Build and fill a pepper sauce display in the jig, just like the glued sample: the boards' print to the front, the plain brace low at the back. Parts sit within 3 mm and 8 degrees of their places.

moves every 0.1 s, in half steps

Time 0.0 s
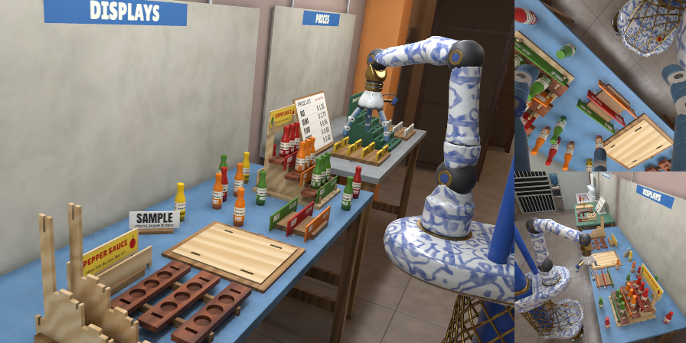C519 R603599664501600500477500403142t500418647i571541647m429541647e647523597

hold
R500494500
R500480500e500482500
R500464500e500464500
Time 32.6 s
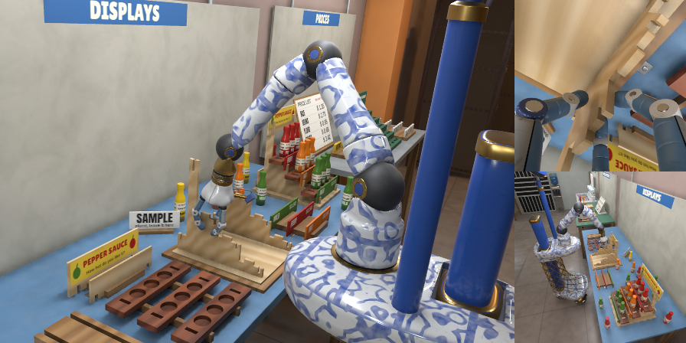C519 R479654563483598511458503409030t500476646i520512646m482511646e541530547

hold
hold
R501478498m499500500
R504456498
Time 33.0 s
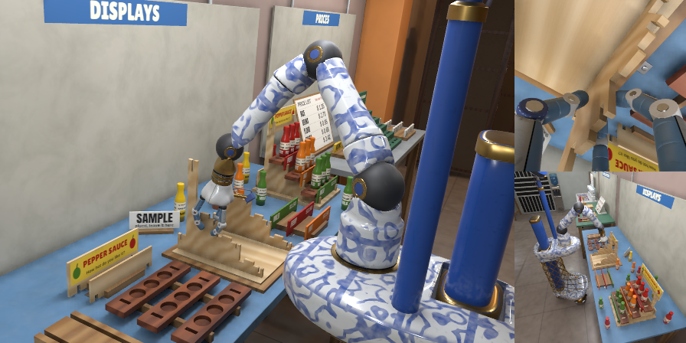C519 R479652563483598510458503409030t500476646i520512646m481512646e542529547

R507440498
R505440497
R501450496500502500500e529480490
R497464495497508500500
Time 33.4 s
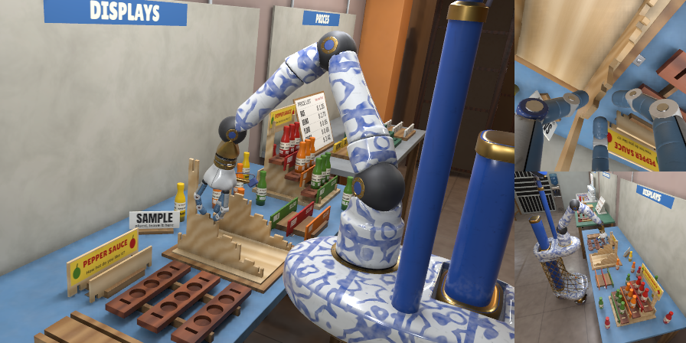C519 R480641562483598511458503409031t500476646i520512646m480512646e549523544

R488470493494516501500
R480470486493524499500
R474470481493530499500
R468472479493534499500
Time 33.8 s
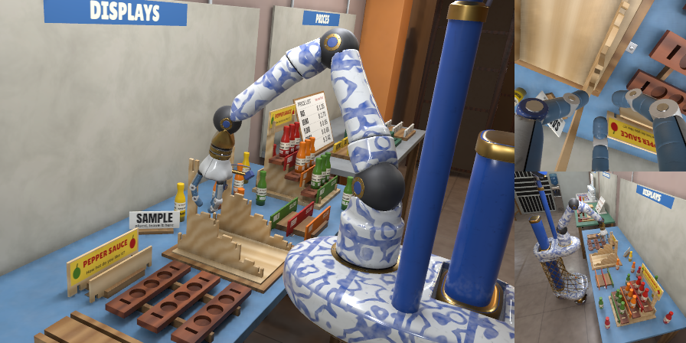C519 R476634560485598510444500417031t500476646i520512646m480512646e549522541

R468476479493536499500
R465478480493538499500
R464480478493536499500
R460484476493536499500
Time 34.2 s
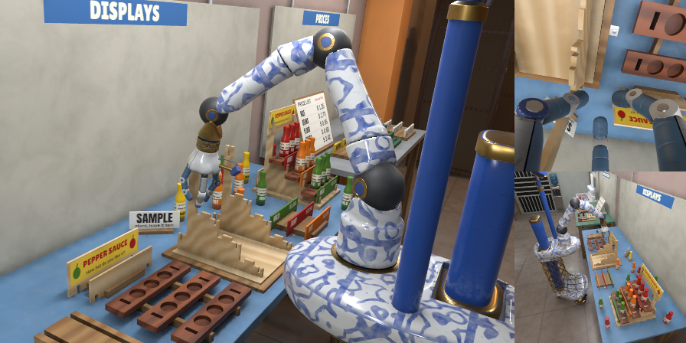C519 R469630555488599508424496435031t500476646i520512646m480512646e544522538

R459490474493536499500
R456496472493536499500
R451502471493536499500
R446508469494536498500
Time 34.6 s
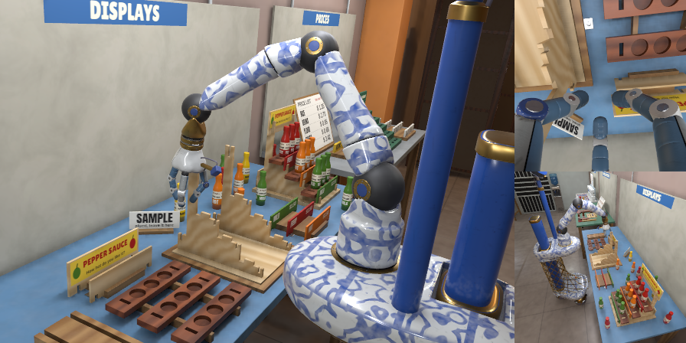C519 R460629549491599506410494457031t500476646i520512646m480512646e536525536

R444514468496536499500
R442520466496536499500
R441528465496536499500
R441534465496536499500
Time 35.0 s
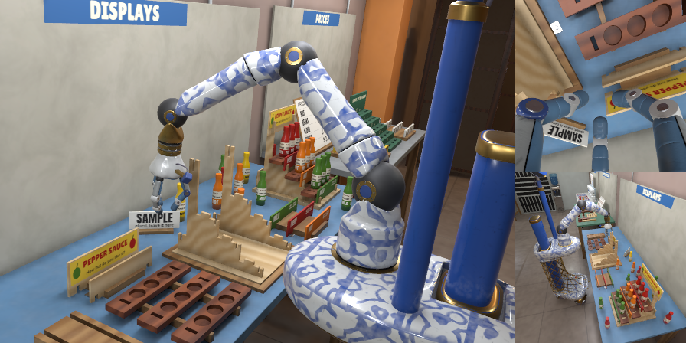C519 R448633542494600504402495483031t500476646i520512646m480512646e524532534

R441540468496536499500
R446542469496536499500
R451546471496536499500
R458548476498536499500
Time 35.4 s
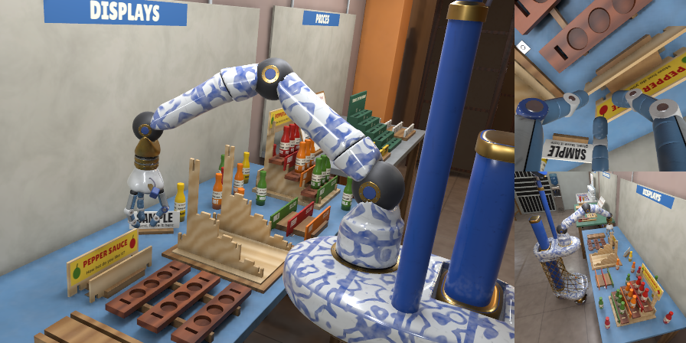C519 R437642536497600502400497509031t500476646i520512646m480512646e512542530

R462548480498536499500
R467548481496536499500
R476550486497534497500
R480548489498530499500
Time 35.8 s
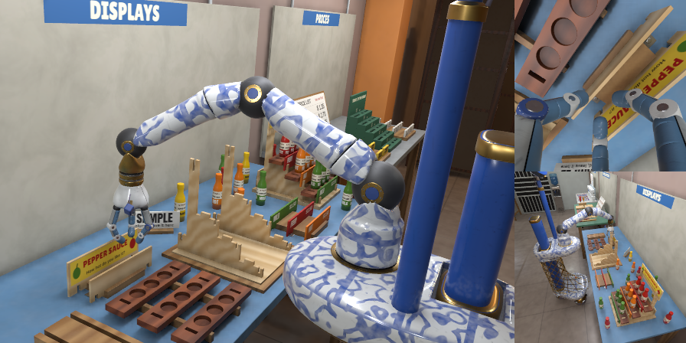C519 R430652532500600501406500534031t500476646i520512646m480512646e503553527

R486544491500522500500
R493536497500514500500
R498520499499508502500
hold
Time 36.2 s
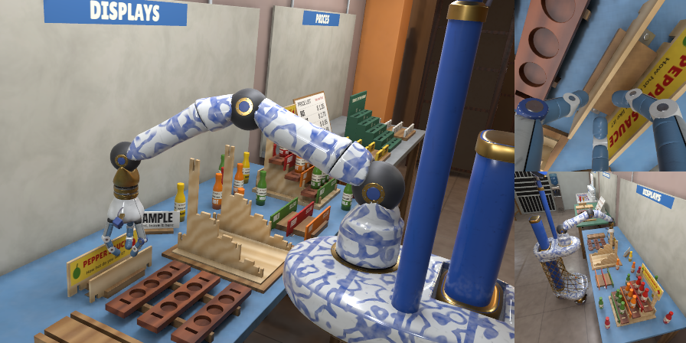C519 R428660531501600500411500545031t500476646i520512646m480512646e500559525

R502498501500500500500
R500498500
hold
hold
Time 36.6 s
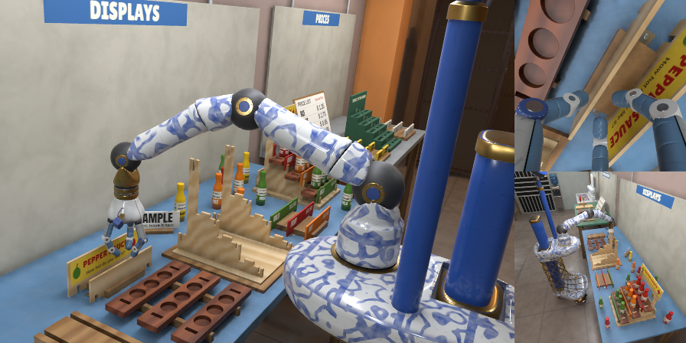C519 R429659531501600500411500545031t500476646i520512646m480512646e500559525

hold
hold
R500498500
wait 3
R502518501
R502538501
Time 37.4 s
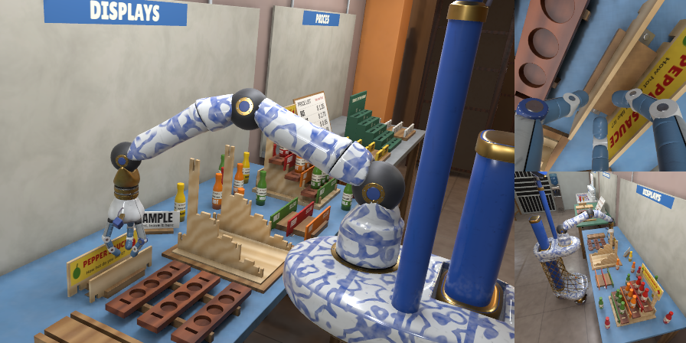C519 R429660531501600500411500545031t500476646i520512646m480512646e500559525

R502546501
R502540501
R502524501
hold
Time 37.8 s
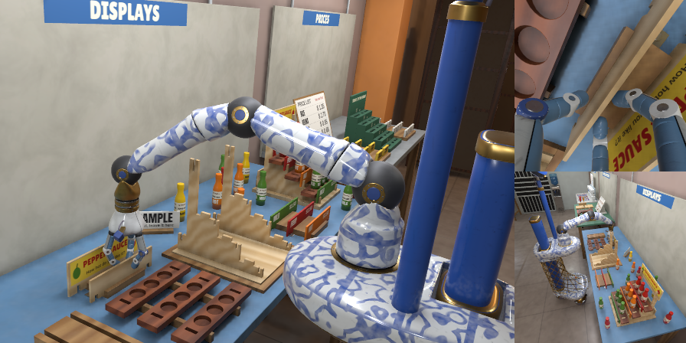C519 R429669531501600500411501545031t500476646i520512646m480512646e498564526

hold
Rt500502500i499499500m502499500
Rt500504500i497498500m504498500
hold
Rt500504500i497498500m504498500
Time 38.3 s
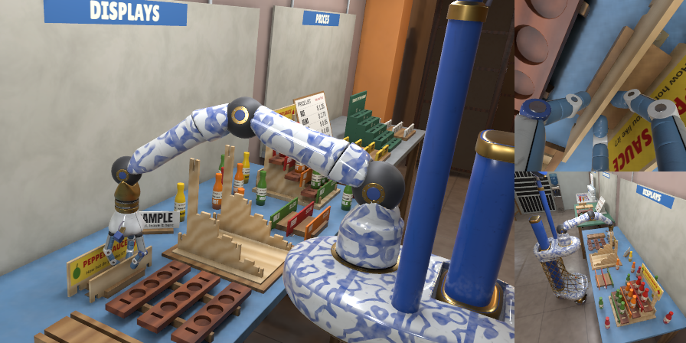C519 R429669531501600500411500545025t500480646i518511646m483510646e498564526

Rt500504500i497498500m504498500
Ri497498500m504498500
Rt500504500i497498500m504497500
Rt500504500i497498500m504497500
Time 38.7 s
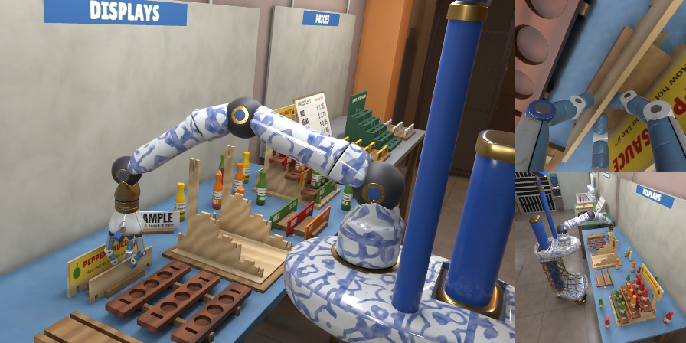C519 R429669531501600500411500545016t500484646i515509646m487508647e498564526

Ri496498500m504497500
Rt500504500i496498500m504497500
Rt500499500i496498500m500500499
Ri496497500m499500499
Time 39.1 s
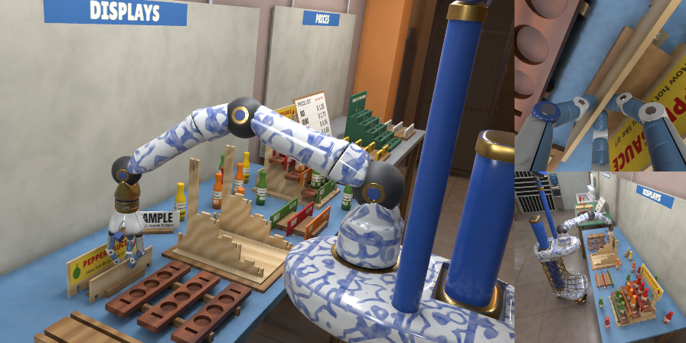C519 R429668531501600500411500545009t500486647i511507647m490506647e498564526

Ri496497500
Ri496497500
Ri496497500
Ri499499499
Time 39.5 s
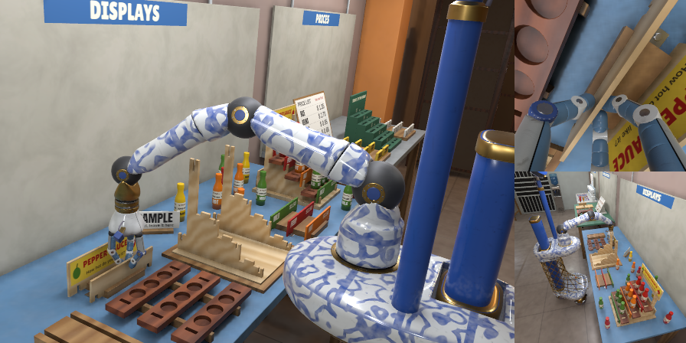C519 R429669531501600500411500545009t500484647i507505647m489506646e498564526

Rt500511495i487492491m512493493
Rt500520489i476486480m524486483
Rt500526484i471482472m529483475
hold
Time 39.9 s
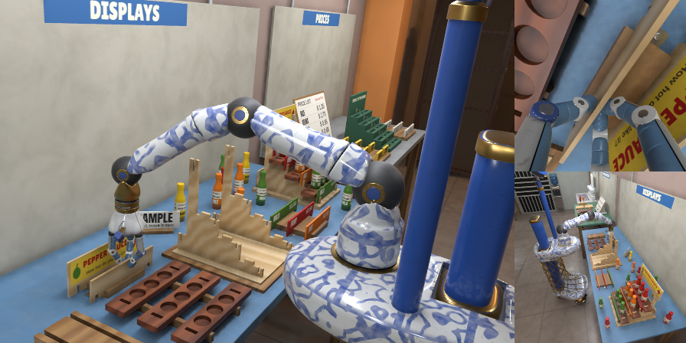C519 R429669531501600500411500545001t500487645i504504645m493504644e498564526

hold
R500480500e506490505
R502462501i472482474e511478506
R504458508e513474506
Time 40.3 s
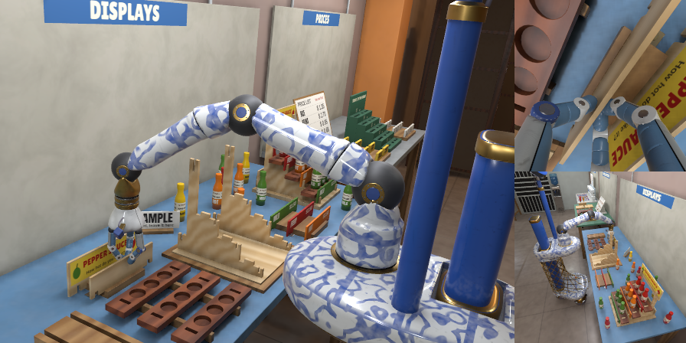C519 R429665531500600500411500545001t500488645i504504645m494504644e499562526

R506462518e512478510
R510456542m526485477
R517446562
R522438577
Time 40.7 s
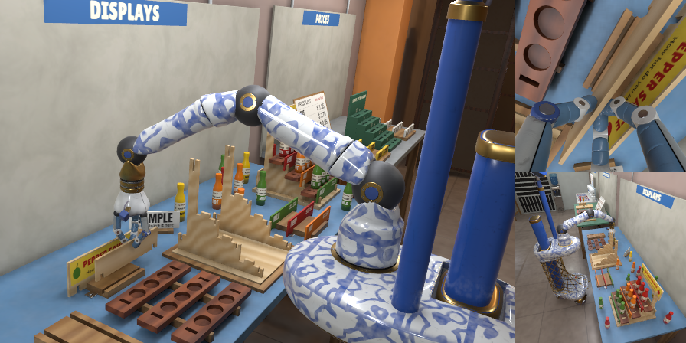C519 R431656539500600500411500545001t500488645i504504645m494504644e503557530

R523434586
R525434590
R527438591
R530442594
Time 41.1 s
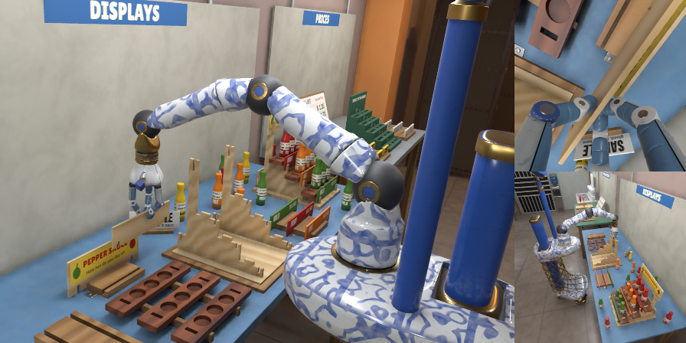C519 R436642557500600500411500545001t500488645i504504645m494504644e510551537

R530444596
R532450598500500497500
R533458599
R536468601
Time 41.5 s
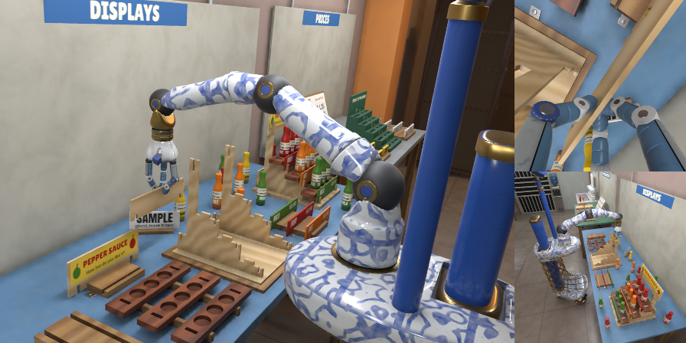C519 R443632578501600500411501545001t500488645i504504645m494504644e514552544

R543478602
R552496598
R558516591
R564540570500500497500
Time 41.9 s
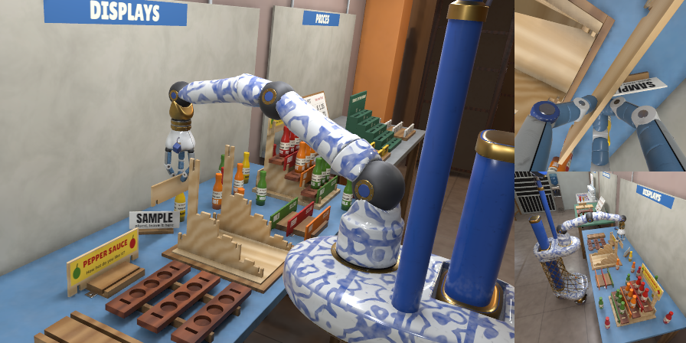C519 R453631598502600499411502545001t500488645i504504645m494504644e518557552

R572558545e544492535
R570568515e550474527
R562568493
R543556486
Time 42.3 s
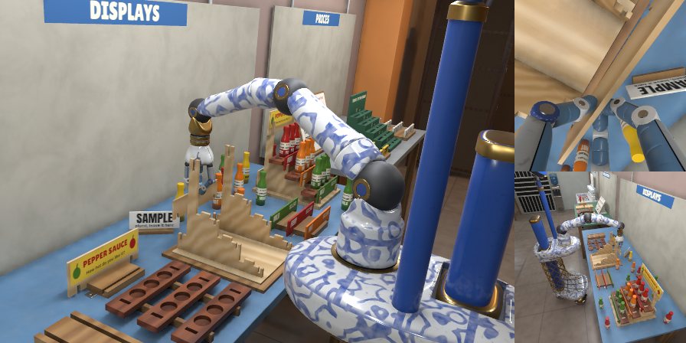C519 R467644603503600499411503545001t500488645i504504645m494504644e527554558

R522542489
R509522495
R503508497
hold
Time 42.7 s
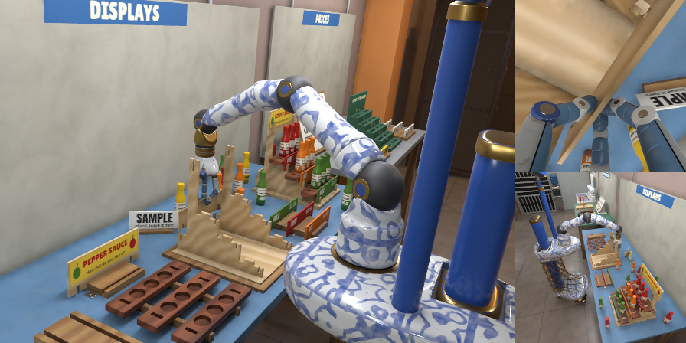C519 R470650601503600499411503545001t500488645i504504645m494504644e529553559

hold
R500508500499498502500
R502516501497494503500
R502520501
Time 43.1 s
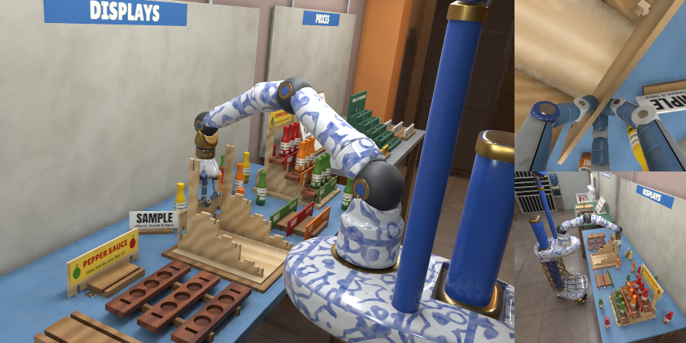C519 R470652601501600498410502543001t500488645i504504645m494504644e529554559

R500520500
R500522500
R500522500
R500526500
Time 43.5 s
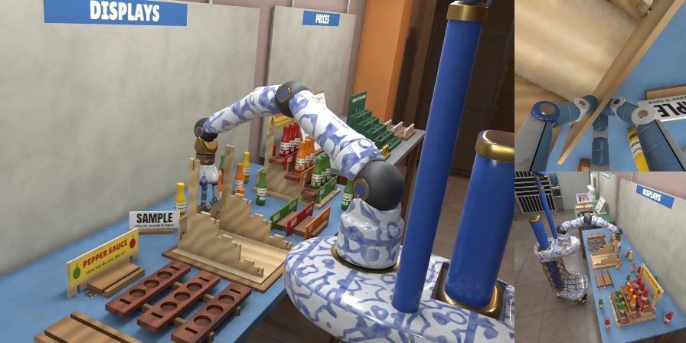C519 R470657601501600498410502543001t500488645i504504645m494504644e528557560

R500530500
R500534500
R500530500
R500518500
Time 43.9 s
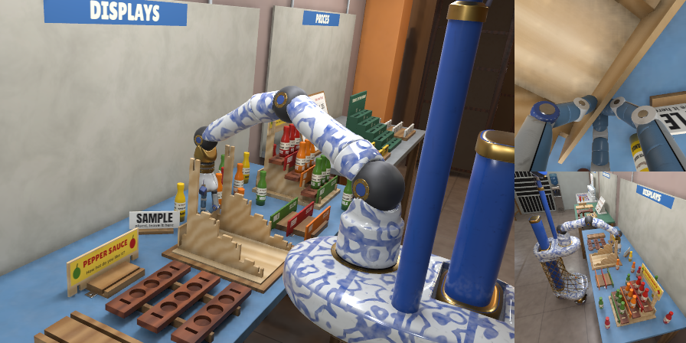C519 R470663601501600498410502543000t500488645i503504645m494504644e527560561

hold
hold
Rt500512493i485490488m514492490
Rt500501500i499500500m501500500
Rt500499500i501500500m499500500
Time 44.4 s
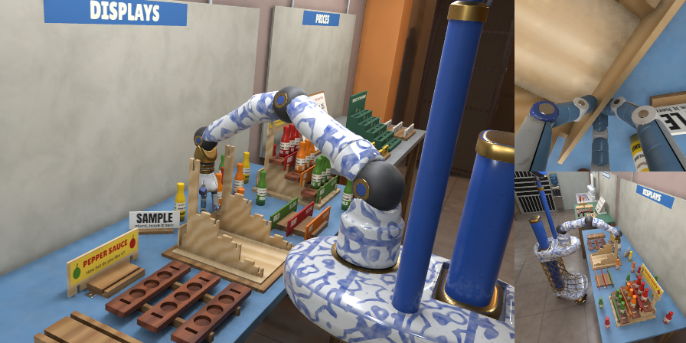C519 R470663601501600498410502543002t500487645i504504645m493504644e527561561

Rt500499500i501501500m499501500
Rt500498499i501500499m499500499
Rt500498499i502501499m498501499
Rt500493500i509504500m494503501
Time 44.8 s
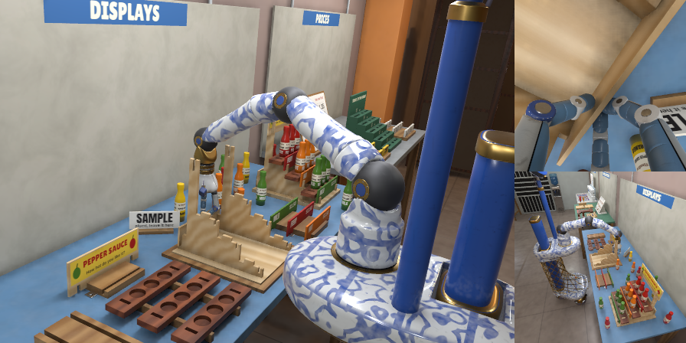C519 R470664601501600498410502543007t500484645i506506645m491505644e527561561

Rt500493501i511505501m493504502
Rt500496501m494504502
Rt500500501m496502502
Ri503501501
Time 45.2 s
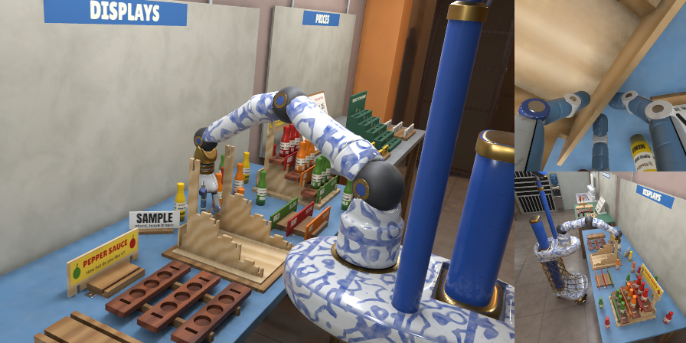C519 R470664601501600498410502543024t500479646i516510646m484510646e527561561

Rm498501501
hold
hold
R500478500
R500458500
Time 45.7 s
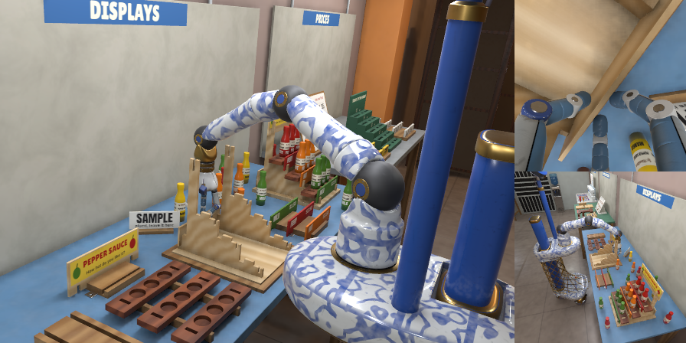C519 R470661601501600498410502543025t500479647i518510647m482510647e527560561

R504454498
R508460493
R521464481
R535460466t500497500i503501500m497501500
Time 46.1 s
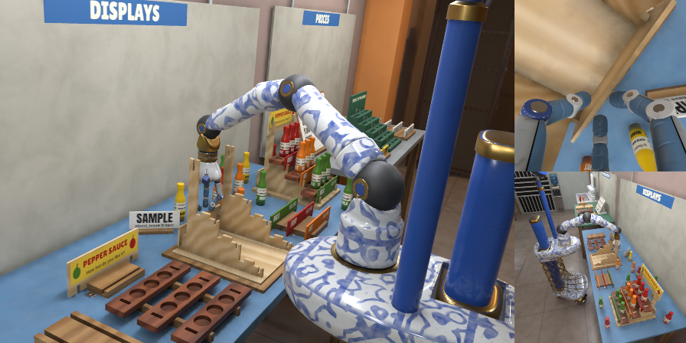C519 R473653599501600498410502543025t500479647i518511647m482510647e530553559

R550454448499500502500t500494500i506503500m494503500
R560450433t500498500i502501500m498501500
R563450422500500500500t500494500i505503500m495503500
R559454414500502500500t500498500i502501500m498502500
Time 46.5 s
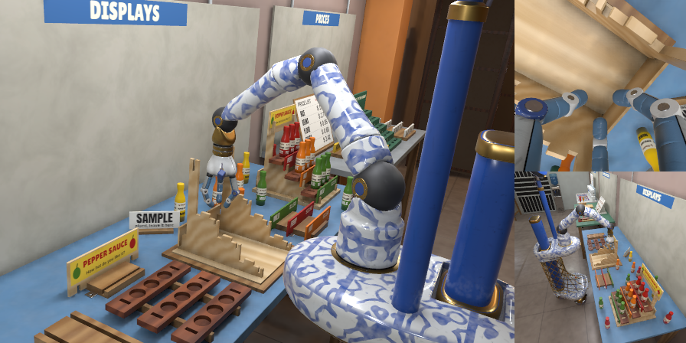C519 R484643585500600499410500543036t500474647i522513647m478513647e539534551

R548462405t500492500i507504500m493504500e542430444
R536472398t500498500i502501500m498501500e532442444
R520486393498500499500t500494500i506503500m494503500e517456444
R505498389t500498500i502501500m498501500e502468447
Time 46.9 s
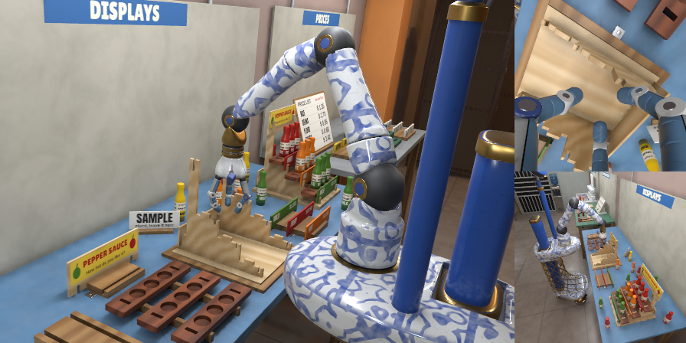C519 R491638563499600500410499544047t500468647i527516647m473516647e546521539

R494510390t500493500i507504500m494504500e488480454
R488520390498502499500t500498500i502501500m498501500e477488461
R487530392t500494500i506504500m494504500e470496468
R487534395500500500500t500498500i502501500m498501500e465500470
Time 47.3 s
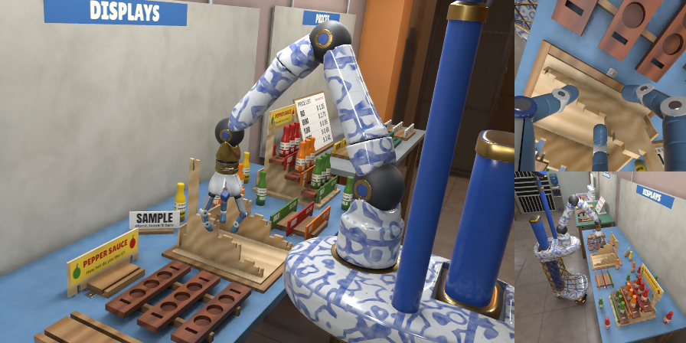C519 R489642541500600500410500545058t500463647i532518647m468518647e542518530

R489538396500500500500t500493500i506504500m494504500e461506469
R492542396t500489500i509505500m491505500
R496546397t500485500i513508500m486508500
R499548399t500484500i515509500m485509500
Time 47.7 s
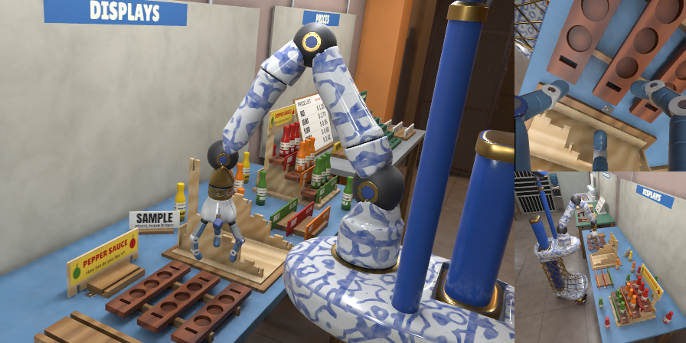C519 R487652519500600500411500545083t500450647i542525647m457525647e533520523

R501548400
R501550403500500500500
R502548412
R504542426t500499500
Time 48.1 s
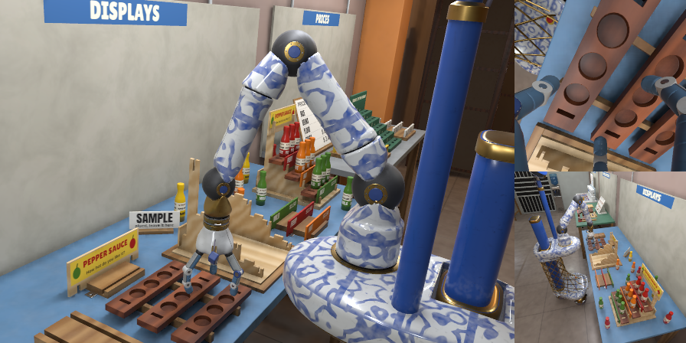C519 R488662500500600500411500545101t500442647i551530647m449529647e522524511

R503534451
R502526476
R499514492
R500504497
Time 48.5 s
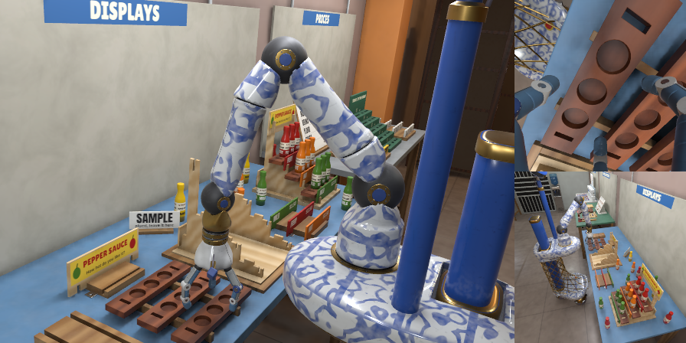C519 R488666495500600500411500545102t500441647i551530647m449530647e517528505

hold
hold
R499518502
R499536502
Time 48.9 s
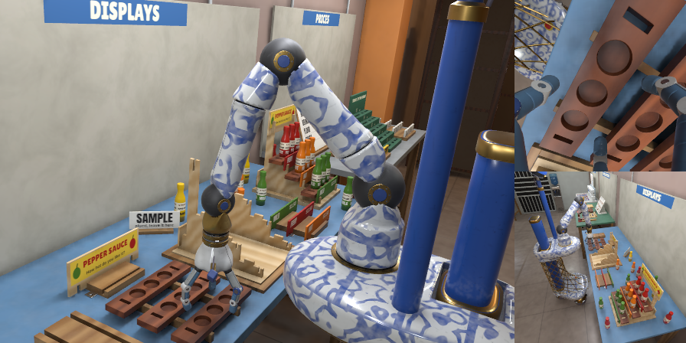C519 R488669495500600500411500545102t500441647i551530647m449530647e516529505

R500542500
R500534500
R500520500500500500500
hold
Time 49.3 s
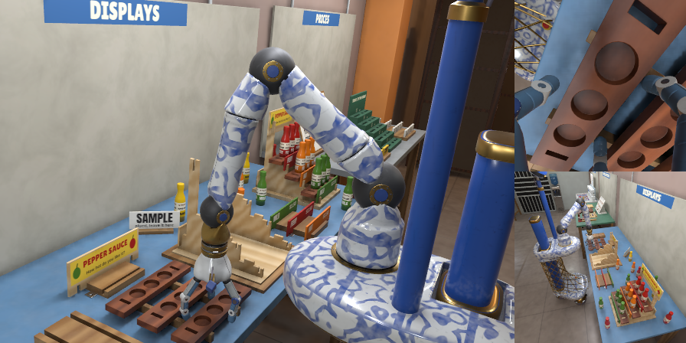C519 R488674495500600500411500545102t500441647i551529647m449529647e511533503

R502506501
Rt500506500i495497500m504497500
Rt500512500i490495500m509495500
Ri489494500m510494500
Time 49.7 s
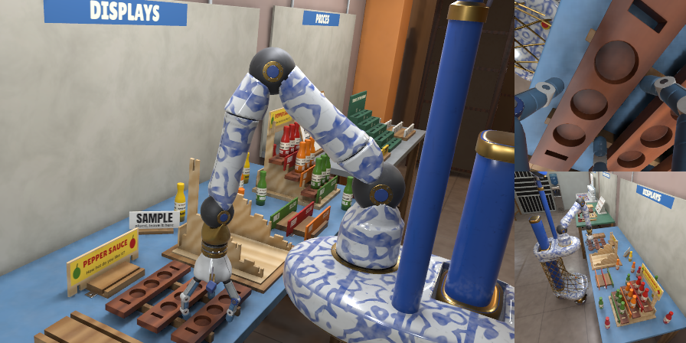C519 R488674496500600501411499545092t500449647i547527646m451529646e511533502

Rt500507500i489494500m511494500
Rt500492499i491495500m511493500
Rt500491500i496497500m510494500
Rt500506499i494496499
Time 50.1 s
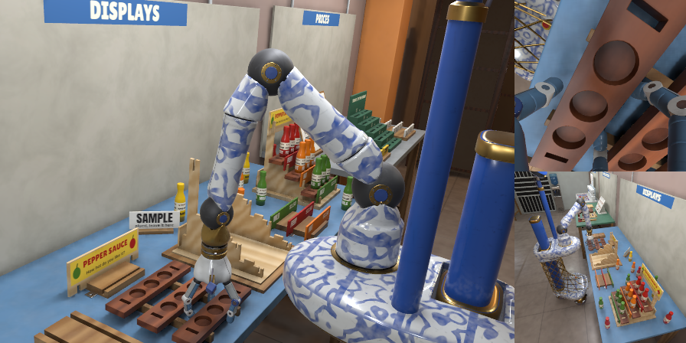C519 R488675495500600500411500545080t500445647i538522647m462522646e510534502

Rt500524497i482489495m517490496
Rt500534492i470482488m529483489
Rt500532491i469480486m530481486
Rt500533491i478479489m521480490
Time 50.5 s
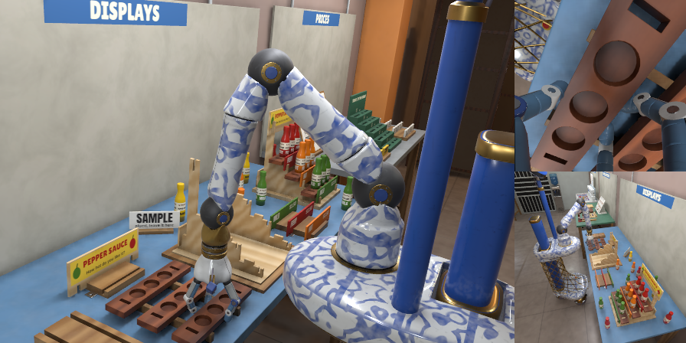C519 R488675495500600500411500545050t500453646i516520641m483520641e510534503

Rt500528494i496482498m502484498
Rt500522496i512486503m487488503
Rt500518497i516489503m482491504
Rt500515498i517492503m482494503
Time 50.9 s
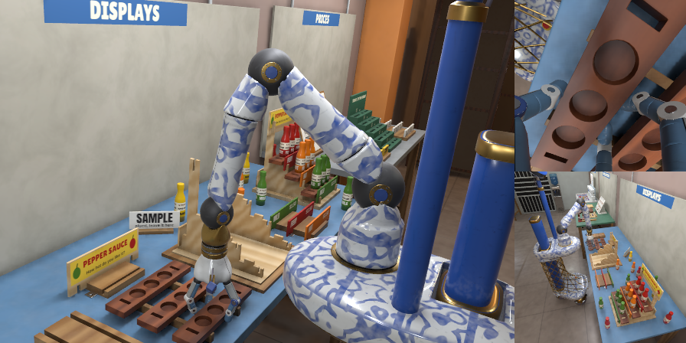C519 R488675495500600500411500545058t500452647i523520645m474520645e510534503

R500490500t500512499i513495502m487496502
R500474500m493495501
R502464504t500516498i501491499m500491499
R507464513t500522496i492486496m510486496
